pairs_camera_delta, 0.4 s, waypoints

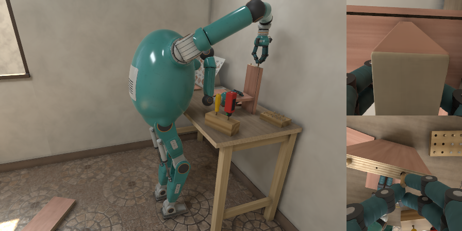R 517 -331 1294, -1 91 41, 54 35 -76, 0, tips 0 -7 145, 12 9 147, -12 4 145. L 443 -121 1409, 96 -11 25, -1 91 42, 11, tips 0 14 144, 12 -14 146, -12 -14 145. Base. Camera 1325, 1 -91 -41

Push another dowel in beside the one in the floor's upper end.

R: position x=+0 y=+3 z=+2 thumb thumb_x=+0 thumb_y=+4 thumb_z=-1 index index_x=+0 index_y=-9 index_z=-4 middle middle_x=+0 middle_y=+0 middle_z=+0 | L: position x=+0 y=+0 z=+0 grip=-11 thumb thumb_x=+0 thumb_y=-39 thumb_z=-28 index index_x=+0 index_y=+38 index_z=-24 middle middle_x=+0 middle_y=+37 middle_z=-24 | base forward=+0 left=+0 turn_left=+0.0
